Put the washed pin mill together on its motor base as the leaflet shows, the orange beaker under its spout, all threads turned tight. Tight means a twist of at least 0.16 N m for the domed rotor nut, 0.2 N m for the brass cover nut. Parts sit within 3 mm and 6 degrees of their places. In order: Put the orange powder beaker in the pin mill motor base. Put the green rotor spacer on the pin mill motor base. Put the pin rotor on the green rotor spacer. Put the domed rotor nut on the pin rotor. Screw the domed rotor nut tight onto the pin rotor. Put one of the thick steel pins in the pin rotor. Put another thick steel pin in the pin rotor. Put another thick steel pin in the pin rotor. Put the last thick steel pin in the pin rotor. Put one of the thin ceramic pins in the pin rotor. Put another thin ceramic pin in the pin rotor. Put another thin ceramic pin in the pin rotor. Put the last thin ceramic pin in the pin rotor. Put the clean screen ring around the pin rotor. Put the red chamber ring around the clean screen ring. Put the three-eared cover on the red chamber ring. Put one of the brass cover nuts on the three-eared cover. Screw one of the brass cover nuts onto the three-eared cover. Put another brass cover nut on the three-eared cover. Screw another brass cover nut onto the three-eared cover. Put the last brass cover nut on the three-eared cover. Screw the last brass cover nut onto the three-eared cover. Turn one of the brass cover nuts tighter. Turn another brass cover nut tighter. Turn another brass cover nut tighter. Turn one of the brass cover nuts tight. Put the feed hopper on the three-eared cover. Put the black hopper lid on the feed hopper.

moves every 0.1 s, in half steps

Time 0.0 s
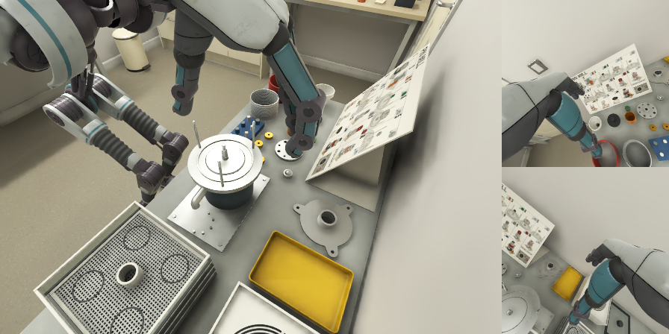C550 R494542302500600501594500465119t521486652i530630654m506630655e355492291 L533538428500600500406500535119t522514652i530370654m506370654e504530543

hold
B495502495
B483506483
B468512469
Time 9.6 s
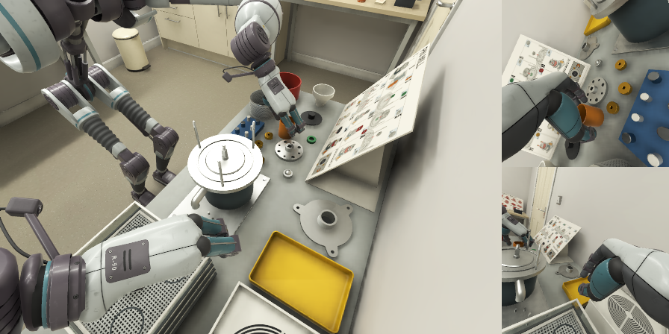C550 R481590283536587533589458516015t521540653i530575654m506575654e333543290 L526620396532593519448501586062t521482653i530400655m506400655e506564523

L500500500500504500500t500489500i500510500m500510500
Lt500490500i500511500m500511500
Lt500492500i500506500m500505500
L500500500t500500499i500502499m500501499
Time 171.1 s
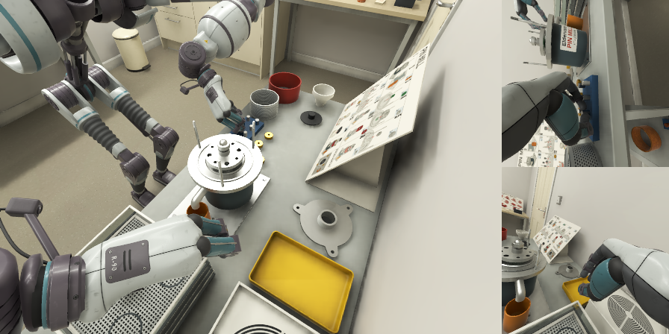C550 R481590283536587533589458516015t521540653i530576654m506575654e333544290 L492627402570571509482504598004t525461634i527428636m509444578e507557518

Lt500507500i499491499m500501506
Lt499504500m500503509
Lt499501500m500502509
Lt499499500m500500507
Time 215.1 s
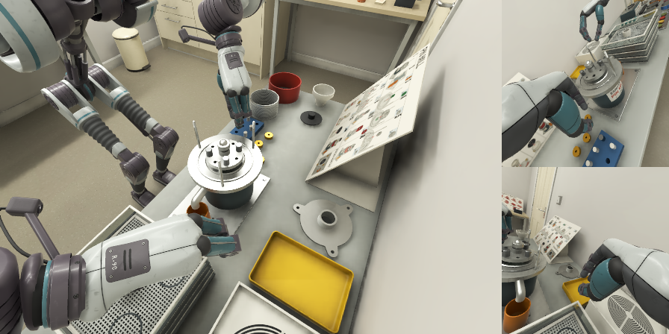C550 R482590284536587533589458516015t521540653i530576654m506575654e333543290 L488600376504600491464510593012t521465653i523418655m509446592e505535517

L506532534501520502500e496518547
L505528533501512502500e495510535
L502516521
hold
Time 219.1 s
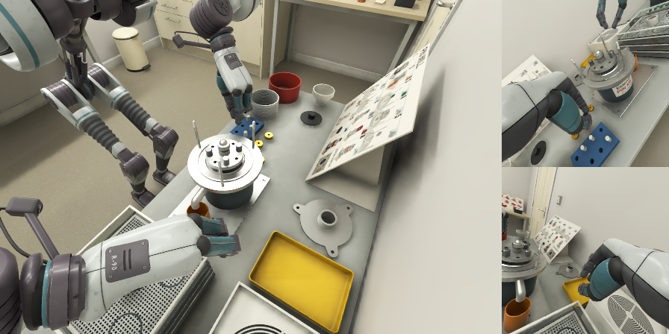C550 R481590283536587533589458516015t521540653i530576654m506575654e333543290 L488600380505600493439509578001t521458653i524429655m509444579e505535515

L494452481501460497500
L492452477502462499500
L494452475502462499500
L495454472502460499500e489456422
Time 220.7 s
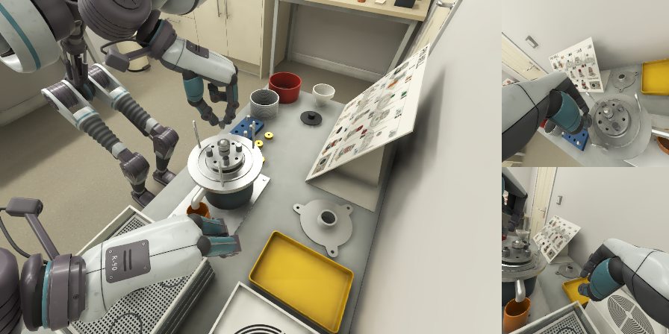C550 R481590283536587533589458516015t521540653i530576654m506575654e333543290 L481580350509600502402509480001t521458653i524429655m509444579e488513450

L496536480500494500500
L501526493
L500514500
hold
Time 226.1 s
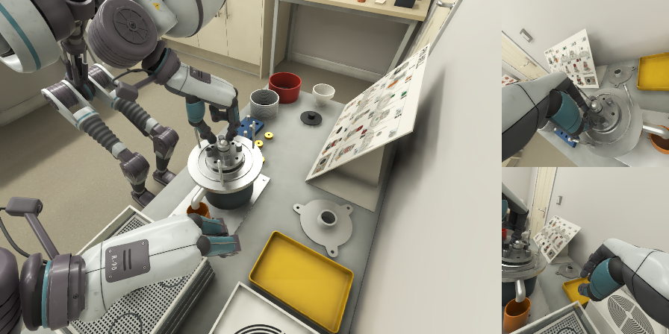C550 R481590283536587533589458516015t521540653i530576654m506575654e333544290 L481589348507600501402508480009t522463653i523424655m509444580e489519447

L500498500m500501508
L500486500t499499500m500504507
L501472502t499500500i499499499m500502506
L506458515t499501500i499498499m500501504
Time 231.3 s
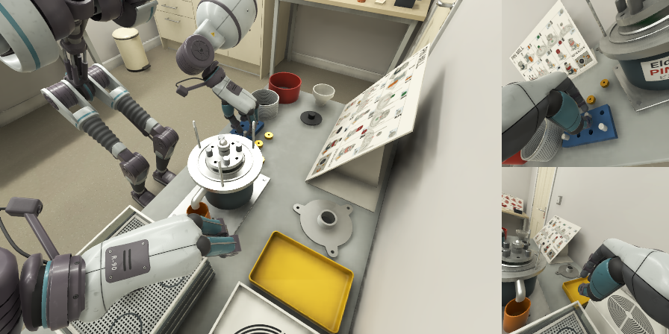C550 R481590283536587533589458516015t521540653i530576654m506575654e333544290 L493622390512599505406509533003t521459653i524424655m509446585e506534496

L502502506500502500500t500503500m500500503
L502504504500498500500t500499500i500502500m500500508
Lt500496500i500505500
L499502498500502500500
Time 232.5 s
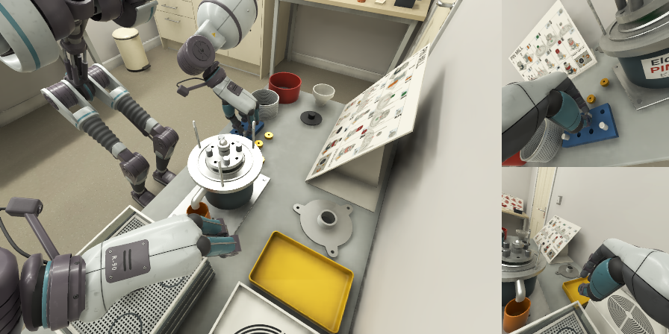C550 R482590283536587533589458516015t521540653i530576654m506575654e333544290 L493623390512599505406509534000t521456653i524429655m509446589e506535497

L500496500m500500496
Re501500502 L500486500m500500496e497486503
L499474498e497480503
L496456491500498500500m500500496e495470498
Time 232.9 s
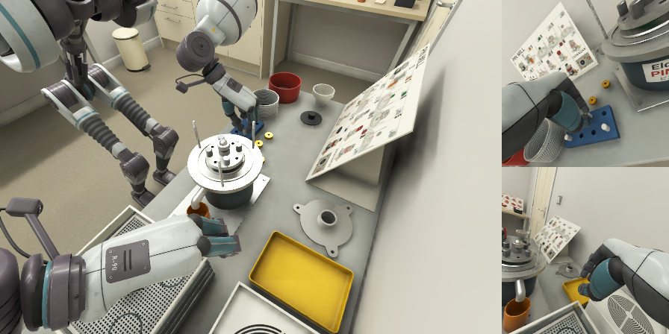C550 R482589283536587533589458516015t521540653i530576654m506575654e333544290 L493619390512599505406509534000t521456653i524429655m509446583e506533497

L494438476500494500500e491464480
L488430457501486502500m500499497e488464451
L486416436500478500500e481452424
L481420425502472499500
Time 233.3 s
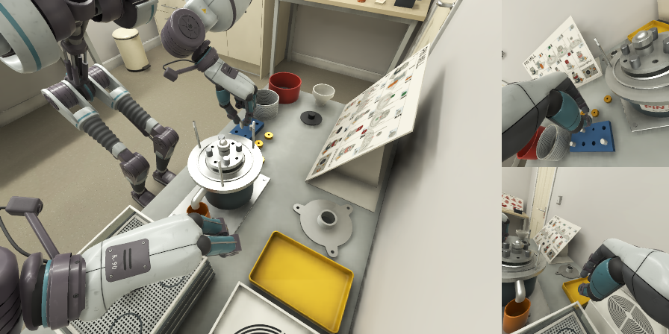C550 R482590283536588533589458516015t521540653i530576654m506575654e333544290 L491604380511599506403509522000t521456653i524429655m509445580e503525488

Re500494500 L480420422502470499500m500499499
L479422420502470499500
L479424420500470500500
L477434416500470500500
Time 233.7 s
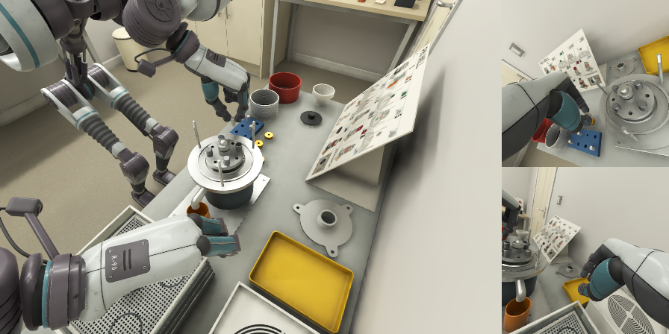C550 R481590284536588533589458516015t521540653i530576654m506575654e333544290 L486587364508599508400508500000t521456653i524429655m509444579e496517467

L480434411499470498500e449476396
L477444405501472497500e438474389
L474458402502472499500e423460389
L475482404500474500500e426480392
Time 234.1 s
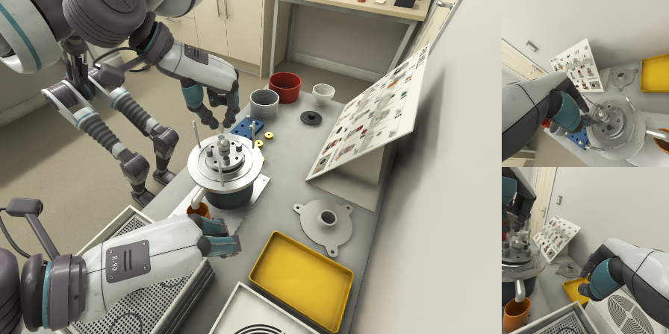C550 R482590283536587533589458516015t521540653i530576654m506575654e333544290 L481577344506599511403508479000t521456653i524429655m509444579e483511444

L477508414499478498500e450534402
L485534439499486498500e475556430
L493544464499492498500
L498538486
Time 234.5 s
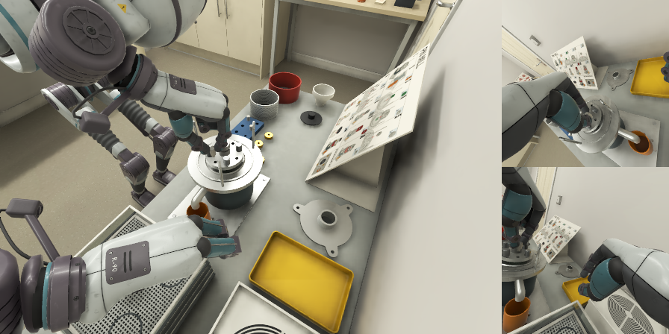C550 R482590283536587533589458516015t521540653i530576654m506575654e333544290 L478583332506599512405509470000t521456653i524429655m509444579e475518428

L498526496
L499514503
hold
hold
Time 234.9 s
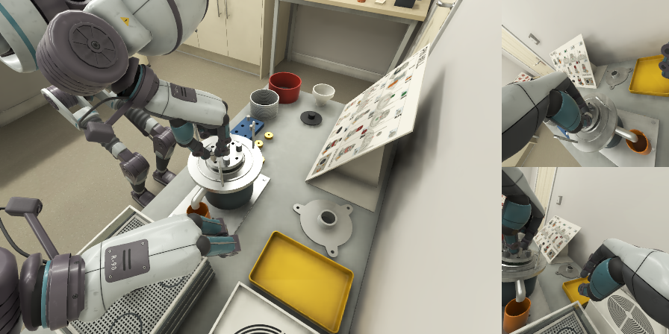C550 R481590283536587533589458516015t521540653i530576654m506575654e333544290 L478586332506599511405509470000t521456653i524429655m509444579e476520428

hold
L500500500
L500500500497500503500
L503502501496500506500
L503506503498500505500
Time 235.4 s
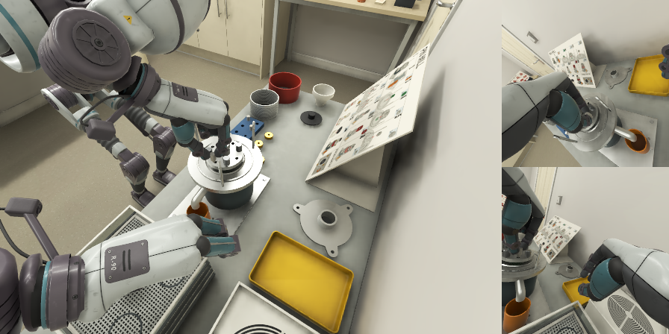C550 R481590283536587533589458516015t521540653i530576654m506575654e333544290 L478586332504599510405507470000t521456653i524429655m509444579e477521429

L501508502
L500506500
L499506498
L500508500
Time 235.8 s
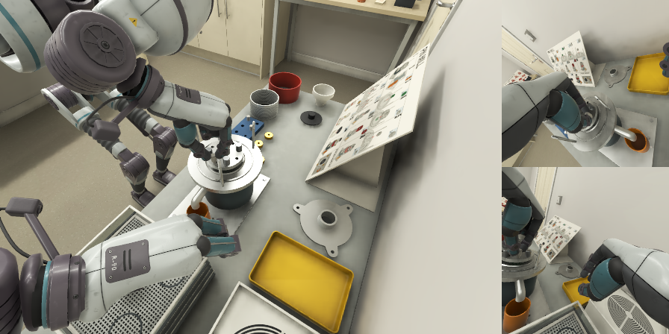C550 R481590283536587533589458516015t521540653i530576654m506575654e333544290 L478587332503599510405506470000t521456653i524429655m509444579e477522429

L500510500
L500500500
hold
Lt503487496
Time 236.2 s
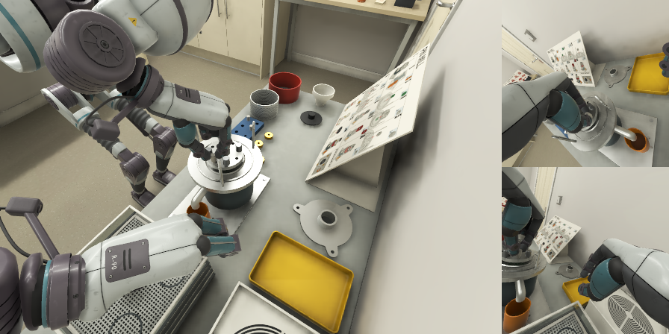C550 R481590283536587533589458516015t521540653i530576654m506575654e333544290 L478587332503599510405506470000t521456653i524429655m509444579e477522429

hold
hold
hold
L500500500
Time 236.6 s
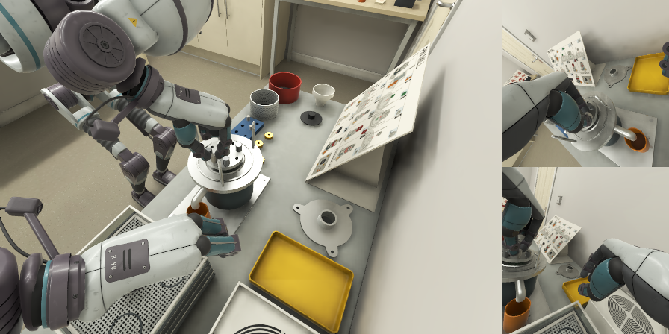C550 R481590283536587533589458516015t521540653i530576654m506575654e333544290 L478587332503599510405506470000t521456653i524429655m509444579e477522429

L500496500
hold
L503496501
hold
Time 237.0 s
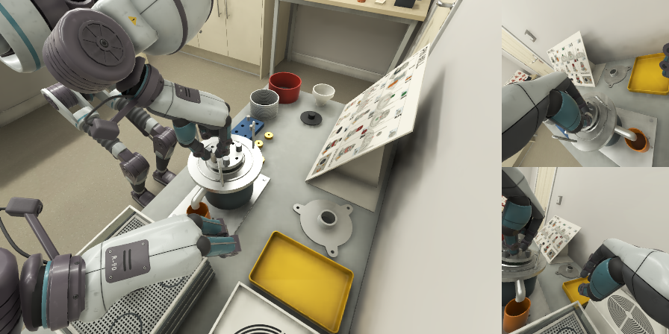C550 R481590283536587533589458516015t521540653i530576654m506575654e333544290 L478586332503599510405506470000t521456653i524429655m509444579e477522429

L503500501
L500504500
L500506500
L500506500
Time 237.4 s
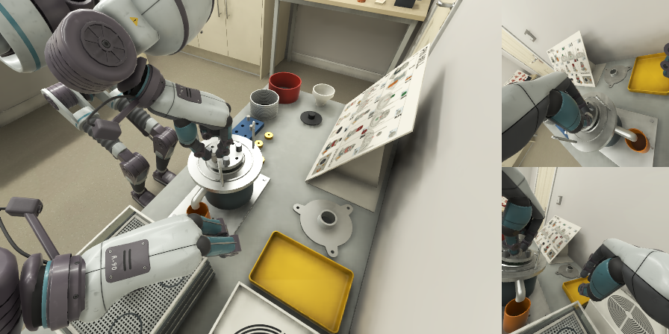C550 R481590283536587533589458516015t521540653i530576654m506575654e333544290 L478587332503599510405506470000t521456653i524429655m509444579e478522429

L500508500
L500510500
L500500500
hold
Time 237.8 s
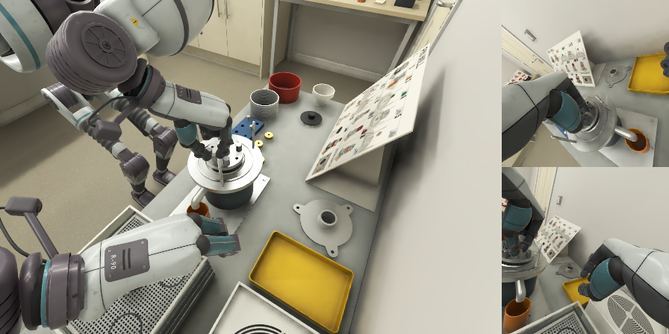C550 R481590284536587533589458516015t521540653i530576654m506575654e333544290 L478587333503599510405506470000t521456653i524429655m509444579e478522429

hold
hold
hold
hold
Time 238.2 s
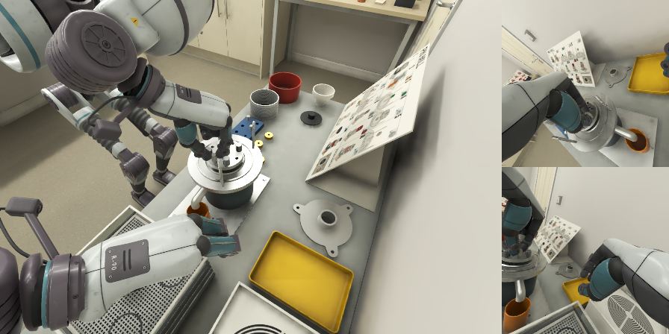C550 R481590283536587533589458516015t521540653i530576654m506575654e333544290 L478587333503599510405506470000t521456653i524429655m509444579e478522429

hold
L500498500
L500496500
L502496499
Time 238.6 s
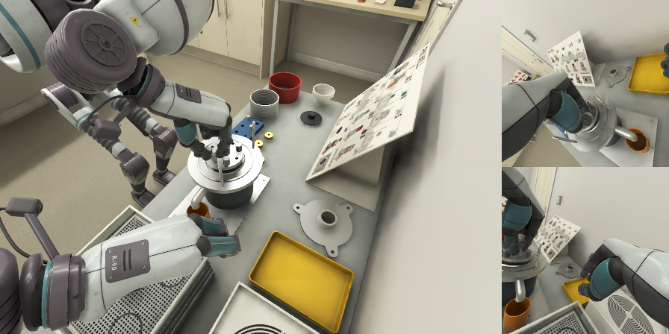C550 R481590283536587533589458516015t521540653i530576654m506575654e333544290 L478587333503599510405506470000t521456653i524429655m509444579e478522429

hold
L502500499
hold
L500504500
L500506500
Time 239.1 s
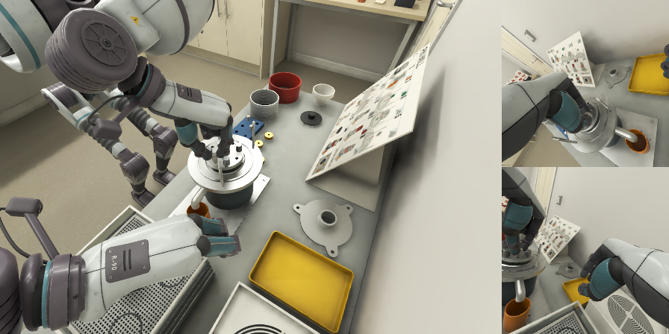C550 R481590283536587533589458516015t521540653i530576654m506575654e333544290 L478587332503599510405506470000t521456653i524429655m509444579e478522429

L500508500
L500508500
L500510500
L502500499
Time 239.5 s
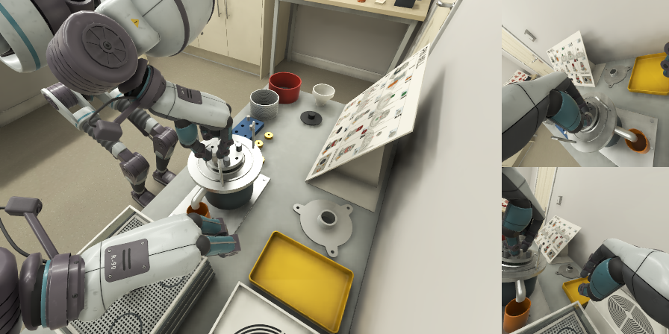C550 R481590284536587533589458516015t521540653i530576654m506575654e333544290 L478587333503599509405506470000t521455653i524429655m509444579e478523429

hold
hold
hold
hold
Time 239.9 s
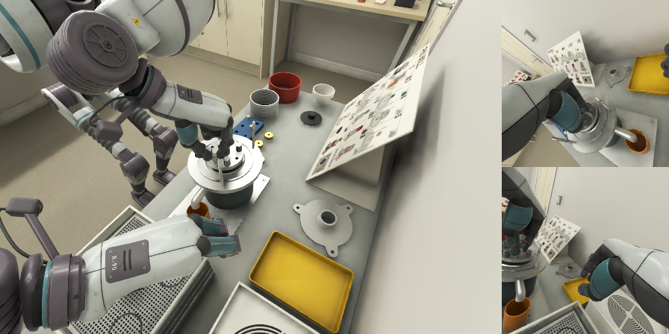C550 R481590283536587533589458516015t521540653i530576654m506575654e333544290 L479587332503599510405506470000t521455653i524429655m509444579e478523429

hold
hold
L499498498
L499496498
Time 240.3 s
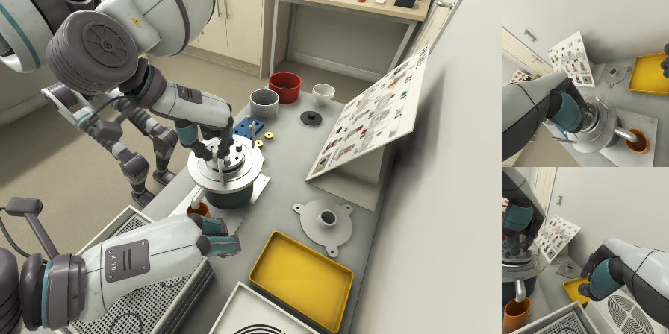C550 R481590283536587533589458516015t521540653i530576654m506575654e333544290 L479587332503599510405506470000t521455653i524429655m509444579e478523429

L497496499
L496498500
L496500500
L497502499
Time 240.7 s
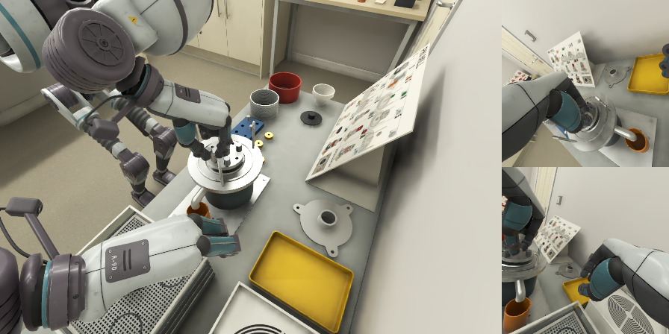C550 R481590283536587533589458516015t521540653i530576654m506575654e333544290 L478586332503599510405506470000t521456653i524429655m509444579e478523429

L500504500
L500506500
L500508500
L500508500
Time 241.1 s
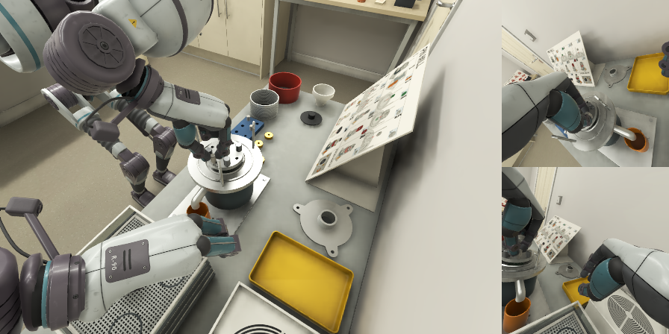C550 R481590283536587533589458516015t521540653i530576654m506575654e333544290 L478587332503599510405506470000t521455653i524429655m509444579e478523429

L500500500
hold
hold
hold
